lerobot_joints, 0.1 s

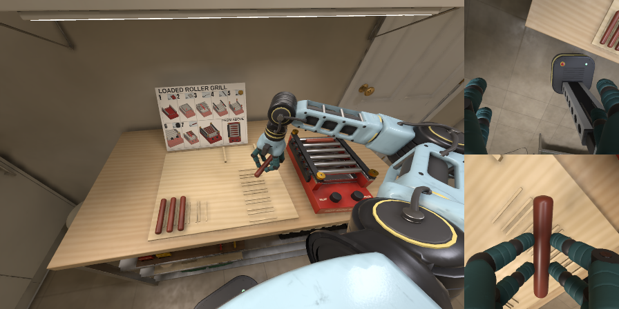R joints 69 82 -65 126 -91 92 17, 386 -317 138, 4 2 -100, -90 -43 -5, 14, tips 19 -14 131, 19 16 131, -19 15 131, -19 -15 131. L joints 6 126 22 106 134 -103 116, 349 339 388, 0 0 -100, 0 -100 0, 112, tips 19 66 131, 19 -66 131, -19 -66 131, -19 66 131. Torso joints 718. Base. Head -28 46. Camera 123 -39 560, 61 -33 -72, -48 -88 0
{"right_j1.pos": 68.7, "right_j2.pos": 82.4, "right_j3.pos": -65.2, "right_j4.pos": 125.6, "right_j5.pos": -91.2, "right_j6.pos": 92.0, "right_j7.pos": 17.2, "right_grip.pos": 12, "right_thumb_x.pos": 18.9, "right_thumb_y.pos": -14.1, "right_thumb_z.pos": 130.8, "right_index_x.pos": 18.6, "right_index_y.pos": 15.8, "right_index_z.pos": 130.5, "right_middle_x.pos": -18.6, "right_middle_y.pos": 14.7, "right_middle_z.pos": 130.6, "right_ring_x.pos": -18.6, "right_ring_y.pos": -15.2, "right_ring_z.pos": 130.7, "left_j1.pos": 6.4, "left_j2.pos": 126.4, "left_j3.pos": 21.9, "left_j4.pos": 105.6, "left_j5.pos": 134.1, "left_j6.pos": -103.3, "left_j7.pos": 116.3, "left_grip.pos": 100, "left_thumb_x.pos": 18.6, "left_thumb_y.pos": 66.1, "left_thumb_z.pos": 131.1, "left_index_x.pos": 18.6, "left_index_y.pos": -66.1, "left_index_z.pos": 131.0, "left_middle_x.pos": -18.6, "left_middle_y.pos": -66.1, "left_middle_z.pos": 131.0, "left_ring_x.pos": -18.6, "left_ring_y.pos": 66.1, "left_ring_z.pos": 131.0, "t1.pos": 718.4, "forward.pos": 0.0, "left.pos": 0.0, "turn_left.pos": 0.0, "pan.pos": -28.4, "tilt.pos": 45.8}

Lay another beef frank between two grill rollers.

{"right_j1.pos": 68.2, "right_j2.pos": 91.7, "right_j3.pos": -63.7, "right_j4.pos": 119.1, "right_j5.pos": -88.1, "right_j6.pos": 92.2, "right_j7.pos": 14.8, "right_grip.pos": 0, "right_thumb_x.pos": 18.9, "right_thumb_y.pos": -6.2, "right_thumb_z.pos": 127.8, "right_index_x.pos": 18.6, "right_index_y.pos": 3.9, "right_index_z.pos": 125.3, "right_middle_x.pos": -18.6, "right_middle_y.pos": 2.0, "right_middle_z.pos": 125.4, "right_ring_x.pos": -18.6, "right_ring_y.pos": -2.3, "right_ring_z.pos": 125.4, "left_j1.pos": 6.4, "left_j2.pos": 126.4, "left_j3.pos": 22.0, "left_j4.pos": 105.6, "left_j5.pos": 134.1, "left_j6.pos": -103.2, "left_j7.pos": 116.2, "left_grip.pos": 100, "left_thumb_x.pos": 18.6, "left_thumb_y.pos": 66.1, "left_thumb_z.pos": 131.1, "left_index_x.pos": 18.6, "left_index_y.pos": -66.1, "left_index_z.pos": 131.0, "left_middle_x.pos": -18.6, "left_middle_y.pos": -66.1, "left_middle_z.pos": 131.0, "left_ring_x.pos": -18.6, "left_ring_y.pos": 66.1, "left_ring_z.pos": 131.0, "t1.pos": 718.4, "forward.pos": 0.0, "left.pos": -0.1, "turn_left.pos": 0.0, "pan.pos": -28.3, "tilt.pos": 45.8}
